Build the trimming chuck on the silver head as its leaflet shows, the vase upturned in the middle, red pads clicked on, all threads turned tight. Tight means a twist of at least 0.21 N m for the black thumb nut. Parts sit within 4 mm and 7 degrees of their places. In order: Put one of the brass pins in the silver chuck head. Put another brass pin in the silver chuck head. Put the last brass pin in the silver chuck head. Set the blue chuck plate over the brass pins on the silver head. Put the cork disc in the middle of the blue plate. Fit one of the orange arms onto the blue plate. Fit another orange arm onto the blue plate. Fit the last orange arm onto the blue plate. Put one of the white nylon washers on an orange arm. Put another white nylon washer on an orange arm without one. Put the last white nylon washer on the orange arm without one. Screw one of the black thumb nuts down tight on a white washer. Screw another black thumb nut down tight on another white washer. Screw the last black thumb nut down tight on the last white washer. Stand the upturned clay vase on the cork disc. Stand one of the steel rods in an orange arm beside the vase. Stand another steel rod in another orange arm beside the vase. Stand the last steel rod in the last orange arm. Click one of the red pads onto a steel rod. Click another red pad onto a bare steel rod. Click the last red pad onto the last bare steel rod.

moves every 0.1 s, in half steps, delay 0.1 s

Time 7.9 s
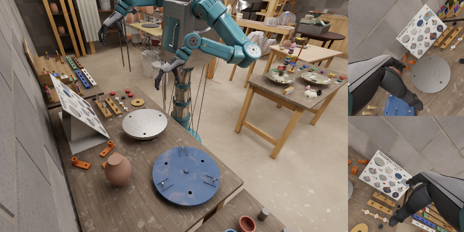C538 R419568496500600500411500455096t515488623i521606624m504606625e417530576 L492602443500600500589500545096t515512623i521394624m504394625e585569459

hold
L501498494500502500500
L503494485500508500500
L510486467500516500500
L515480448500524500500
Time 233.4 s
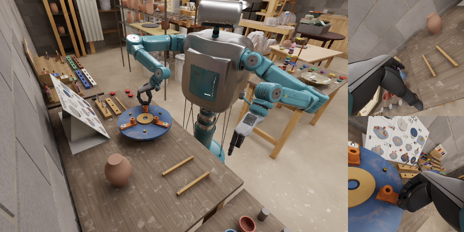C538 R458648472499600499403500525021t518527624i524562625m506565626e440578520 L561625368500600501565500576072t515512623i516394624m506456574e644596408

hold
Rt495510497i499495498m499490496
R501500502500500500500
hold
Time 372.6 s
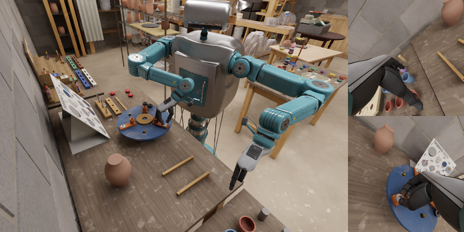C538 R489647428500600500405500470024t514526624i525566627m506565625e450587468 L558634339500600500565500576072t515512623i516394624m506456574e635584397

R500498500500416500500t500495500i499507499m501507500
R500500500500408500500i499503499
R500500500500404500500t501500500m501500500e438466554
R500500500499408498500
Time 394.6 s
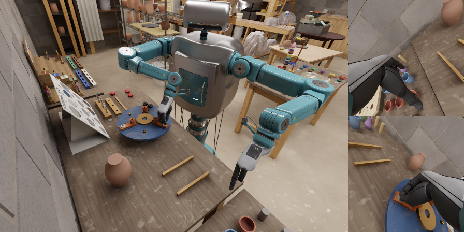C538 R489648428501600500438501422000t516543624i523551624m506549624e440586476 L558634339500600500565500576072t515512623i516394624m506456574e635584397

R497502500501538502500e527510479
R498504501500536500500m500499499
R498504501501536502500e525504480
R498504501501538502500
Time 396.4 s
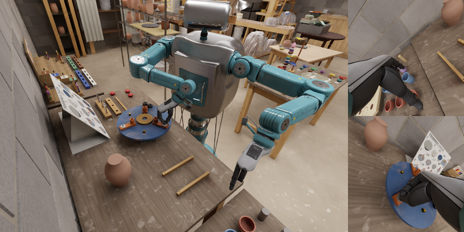C538 R490648428500600500400500495000t516543624i523551624m506549624e454590466 L558634339500600500565500576072t515512623i516394624m506456574e635584397

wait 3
R500500500
Ri500499500
hold
hold
R498502501500498500500i500499500m500499500
R498504501500492500500t500497500i500505501m500506501
R497496500500480500500t499487501i501512501m500514501
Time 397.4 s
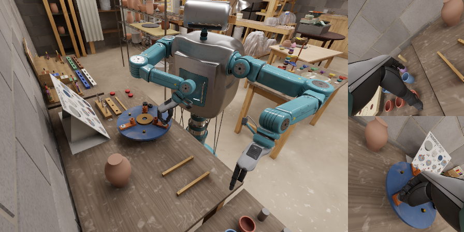C538 R490648428500600500400500492000t516542624i524553625m506550624e454590466 L558634339500600500565500576072t515512623i516394624m506456574e635584397

R497488500500466500500t499480501i501514501m501519502
R499490498500446500500i500515500m500517500e465490520
R502496499500428500500m500510500e458494528
R500500500499416498500
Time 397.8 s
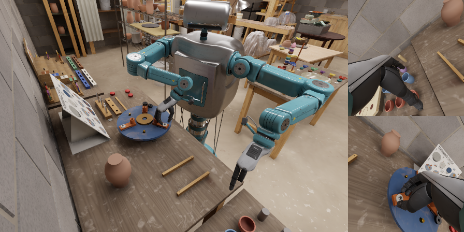C538 R490647427500600501410500456031t515523625i524570625m506570625e448587470 L558634339500600500565500576072t515512623i516394624m506456574e635584397

R500498500499410498500
R500500500500406500500e438466554
R500500500500408500500
R498500501499422498500
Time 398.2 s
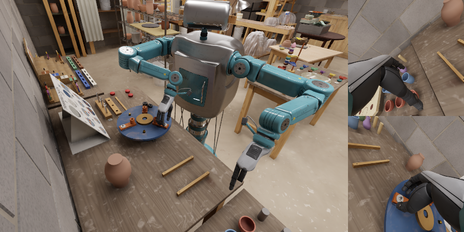C538 R490647427500600500457500410034t515522625i524572625m506571625e436581480 L558634339500600500565500576072t515512623i516394624m506456574e635584397

R498500501500440497500e462484545
R497508500500452497500
R496514498499462498500
R496512498500478500500
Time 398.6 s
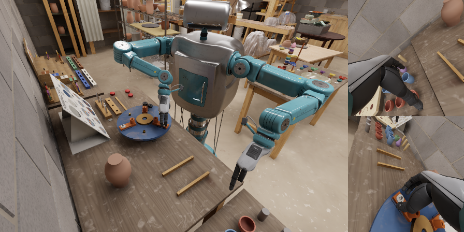C538 R489648427500600500493500400034t515522625i524572625m506571625e429580488 L558634339500600500565500576072t515512623i516394624m506456574e635584397

hold
hold
hold
hold
R501500502499500498500t500504500i500498500m500497500
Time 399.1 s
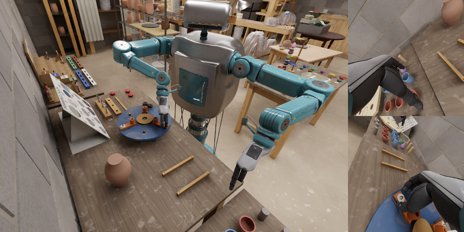C538 R489649427500600500496500400034t515522625i524572625m506571625e429580489 L558634339500600500565500576072t515512623i516394624m506456574e635584397

Rt500507500i500495500m500495500
Rm500495500
Rt500505500i500495500m500495500
Rt500504500i500495500m500495500
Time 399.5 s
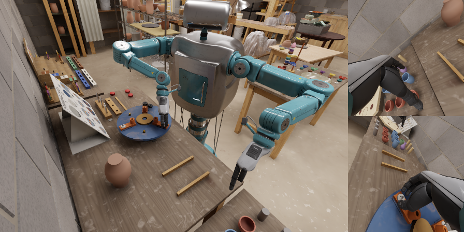C538 R489649428501600500497500400022t515529625i524566625m506566625e429580489 L558634339500600500565500576072t515512623i516394624m506456574e635584397

Rt500504500i500495500m500495500
Rt500505500i500495500m500495500
Rt500505500i500495500m500495500
Rt500505500i500495500m500495500
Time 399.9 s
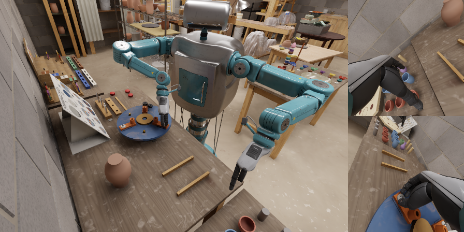C538 R489649428501600500497500400010t515534625i524560625m506560625e429580489 L558634339500600500565500576072t515512623i516394624m506456574e635584397

Rt500505500i500495500m500495500
Rt500505500i500495500m500495500
R500500500500502500500t500505500i500495500m500494500
R500498500500516500500t500501500i500496500m500498500
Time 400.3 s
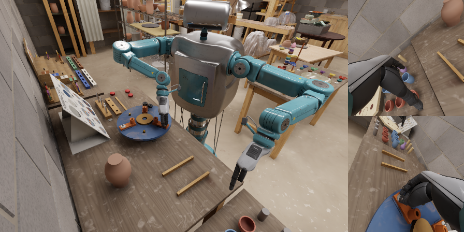C538 R489649428501600500496500400000t515539625i524554626m506554626e429580489 L558634339500600500565500576072t515512623i516394624m506456574e635584397

R500500500500528500500t501513495i499495498m499495497
R501500502500536500500t503525488i497490494m499490493e519506475
R500500500500536500500t503529485i497488493m499488492
R499500498500536503500t503523488i498492496m499492495
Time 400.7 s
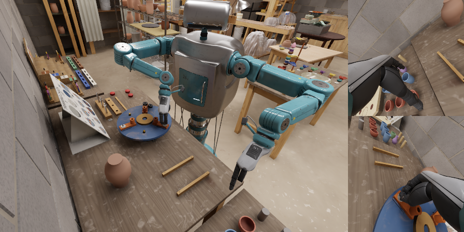C538 R489648428501600500473500404000t516546622i523549623m506549622e432582485 L558634339500600500565500576072t515512623i516394624m506456574e635584397

R500502497501538502500t502517492i498494498m499494497
R500502497500538500500t502518491
R499504498500538500500i497492497m500494497
R500504500500536500500t503518491i497490495m500493496e527510473
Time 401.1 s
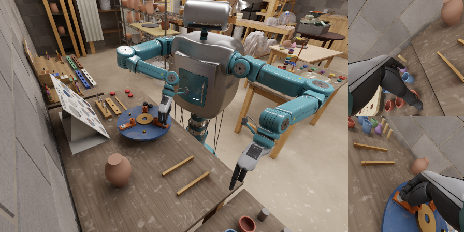C538 R489648428501600500448500414000t515548621i523552625m505549622e436585480 L558634339500600500565500576072t515512623i516394624m506456574e635584397

R500504500501538502500t503519490i497489495m500492496
R498504501501538502500t503520490
R500504500500536500500t503521489i497487494m499491495
R500504500500536500500t502522488
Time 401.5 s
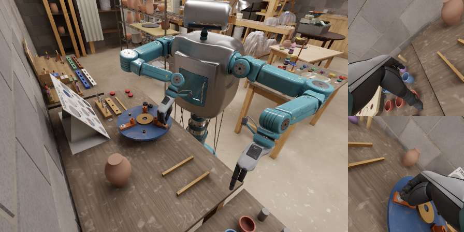C538 R489648428501600499427500431000t517548622i523553625m507549623e441587475 L558634339500600500565500576072t515512623i516394624m506456574e635584397

R500506500503538500500t502523487i497485493m498490494e527512479
R500506500503538500500t502524487e530500477
R500506503501538502500t503525486i497484492e525488477
R497504502500536500500m501491495e525486480
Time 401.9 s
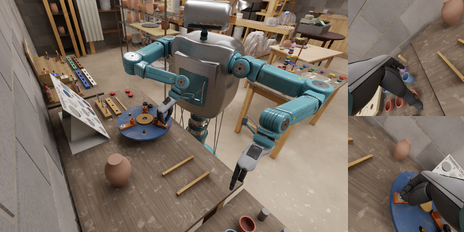C538 R490648428501600499412500453000t514549621i520553625m504546622e447587470 L558634339500600500565500576072t515512623i516394624m506456574e635584397

R497504502502536499500e520508487
R497506502503538500500t506523487m501492495e521534491
R498506501503538500500t504519491i504484494m501494497
R498506501501538502500t503514493i504486495m500496498e521508488
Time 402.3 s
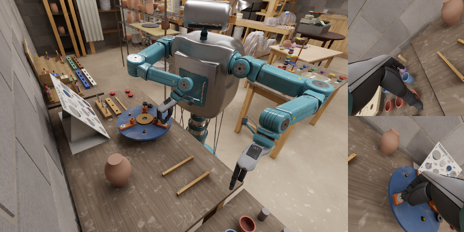C538 R490648428501600500402501478000t516549621i519556625m506547622e451591468 L558634339500600500565500576072t515512623i516394624m506456574e635584397

R500506500500534500500t501510496i503489496m500498499e517488486
R498506501500522500500t500505498i500493497m500501500
Rt500501500i500495498m501502501
Rt500503499i499495498
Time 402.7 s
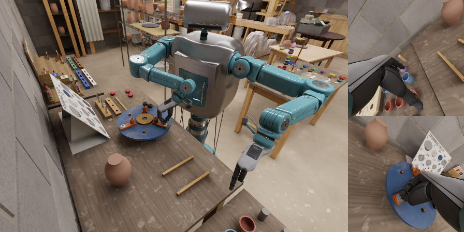C538 R490648428501600499400501495000t516548622i524554625m506548622e454589466 L558634339500600500565500576072t515512623i516394624m506456574e635584397

Rt500504498i499494498m501500500
R500500500t500505498m500499500
Rt500506497i498493497
Rt500507497m499499499
Rt500508497i497492497m500498499
Rt500509496
R499504498500498500500t500503498i498496498m500503500
R499506498500496500500t499488502i500506500m501514502
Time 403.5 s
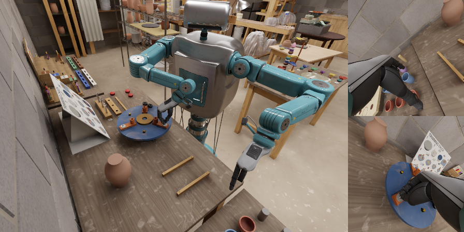C538 R490648428501600500400501494000t516548622i524554625m506548622e454589466 L558634339500600500565500576072t515512623i516394624m506456574e635584397

R499498498500484500500t498476503i501511500m500521503
R498490497500470500500t499473503i502516501m500518503
R499490498500450500500t499480502i500513501m500514502e472490517
R500494500500430500500t500492500e458492528
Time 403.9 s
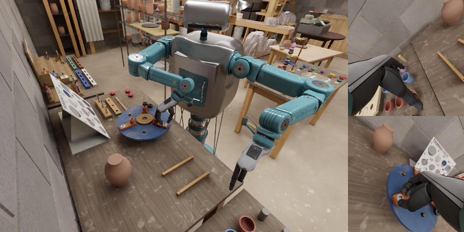C538 R489647427500600500404500473030t515524624i525570626m506568625e451587468 L558634339500600500565500576072t515512623i516394624m506456574e635584397

R500498500500416500500t500498500i499502499m500504500
R499500498500410500500
R498500501500406500500e435466553
R500500503499406498500
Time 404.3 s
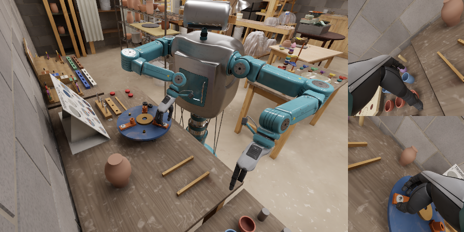C538 R489647427500600500439500421035t515522624i524572625m506572625e439583477 L558634339500600500565500576072t515512623i516394624m506456574e635584397

R500500500499418498500
R500500500499436498500e463484547
R497506500500450500500
R497512500500460500500
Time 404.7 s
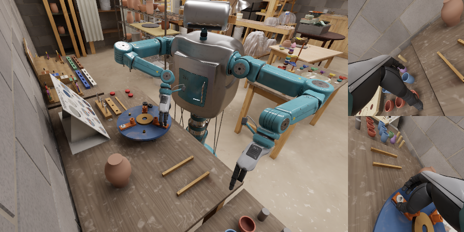C538 R489647428500600500485500401035t515522624i524572625m506572625e431579487 L558634339500600500565500576072t515512623i516394624m506456574e635584397

R497514500502474499500
hold
hold
hold
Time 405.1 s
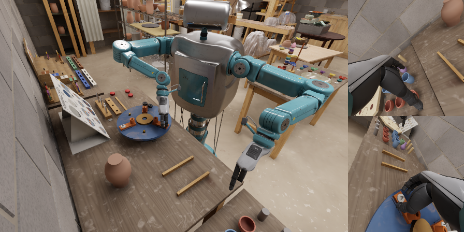C538 R489649428500600500497500400035t515522624i524572625m506572625e429579489 L558634339500600500565500576072t515512623i516394624m506456574e635584397

Rt500505500i500497500m500496500
Ri500496500m500495500
Rt500505500m500495500
Rt500504500i500496500m500495500
R498500501498500501500t500504500i500496500m500495500
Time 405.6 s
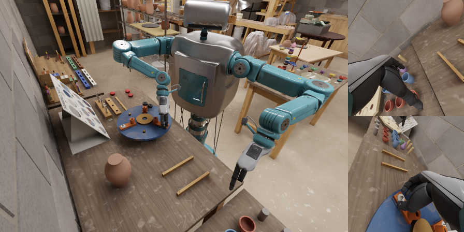C538 R489649428500600500497500400025t515527624i524568625m506567625e429579489 L558634339500600500565500576072t515512623i516394624m506456574e635584397

Rt500504500i500496500m500495500
R500500500t500504500i500496500m500495500
Rt500504500i500496500m500495500
Rt500504500i500496500m500495500
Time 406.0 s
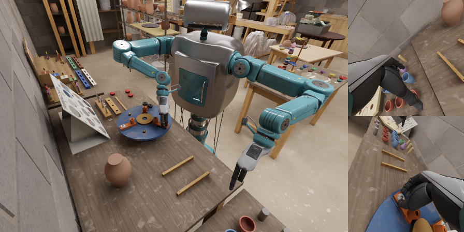C538 R489649428500600500497500400015t515532624i524563625m506561625e429579489 L558634339500600500565500576072t515512623i516394624m506456574e635584397

Rt500504500i500496500m500495500
Rt500504500i500496500m500495500
Rt500504500i500496500m500495500
R500500500500508500500t500504500i500496500m500495500
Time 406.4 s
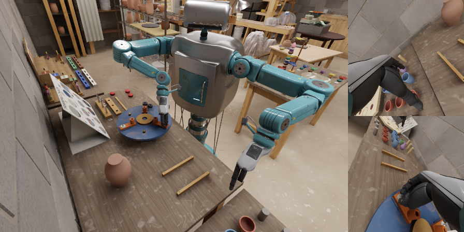C538 R489649428500600500497500400005t516536624i524558625m506554626e429579489 L558634339500600500565500576072t515512623i516394624m506456574e635584397

R500500500499522498500t499504500i500496500
R500500500499532498500i500495500e512504480
R500500500500536500500t500499500i500495500
R500500500501536502500t501510496i499497498m500495497
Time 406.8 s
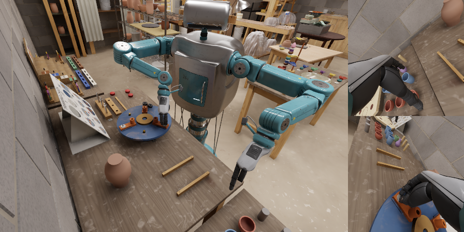C538 R489649428501600499480499402000t515539625i524553626m506551626e431581485 L558634339500600500565500576072t515512623i516394624m506456574e635583397

R500500500500536500500t503522491i497492496m499490494
R500500500500536500500t503526488i497491495m499488493
R499502498500538500500t502518492i498495497m499493496
R499504498501538502500t501512495i499497499m500495498
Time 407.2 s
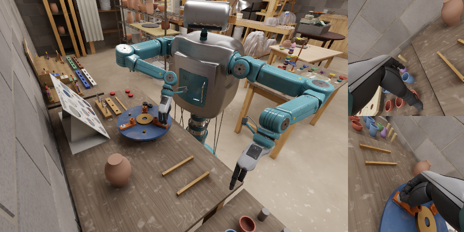C538 R489648428501600499455499411000t516546622i523550624m505546623e436583480 L558634339500600500565500576072t515512623i516394624m506456574e635583397

R500504500501536502500m501496498
R500504500500536500500t502512495i499494497e527510476
R500504500502536499500i498492497m500495497
R502506499502538499500t501514494
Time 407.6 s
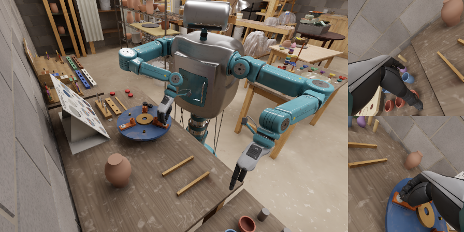C538 R489648428500600499433499426000t516546622i524553625m506546623e441586475 L558634339500600500565500576072t515512623i516394624m506456574e635584397

R502506499500538500500t501515493i498491496m499494496
R500504500500536500500t502516493e527508479
R500504500501536502500t502516492m500493496
R500504500501536502500t502517492i497491496m500493496e524504481
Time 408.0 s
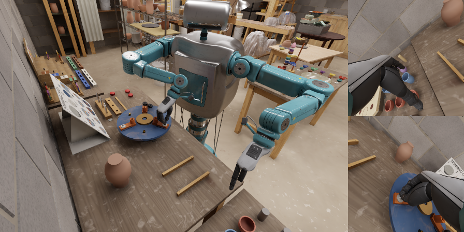C538 R489648428500600499415500447000t516547622i524552624m505546623e446588471 L558634339500600500565500576072t515512623i516394624m506456574e635584397

R500506500502536499500t502518491i497490496
R502506499502536499500t501519490i497489495m498492495
R502506499500538500500t501520490i497488495
R500506500500538500500t502520489i497488494m499492495e523510487
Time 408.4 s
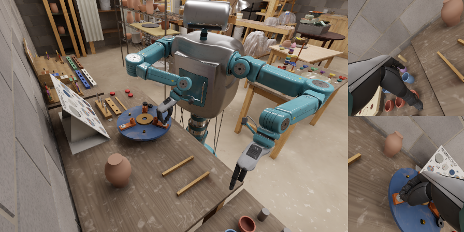C538 R490648428501600499404500471000t516548622i524553625m505545623e451591468 L558634339500600500565500576072t515512623i516394624m506456574e635584397

R497504500500536500500t503520489i496488494m500492495e520494487
R497504500501530502500t503520489i496487494m500492495e519490488
Rt503521488
R496504501500506500500t503522488i497486494m499492495
